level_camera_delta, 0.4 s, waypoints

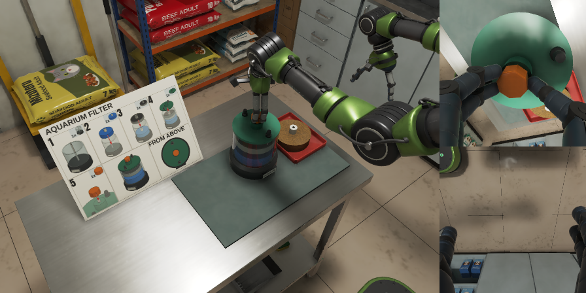R 545 829 1042, 0 100 0, -65 0 76, 126, tips 0 -75 146, 12 74 147, -12 74 147. L 113 742 805, 0 98 -17, -5 17 98, 29, tips 0 25 146, 12 -20 147, -12 -22 147. Base. Camera 966, 0 74 67, 100 0 0

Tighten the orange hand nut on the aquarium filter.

R500500500 L500500500499605499484t500485496i500510497m500508497
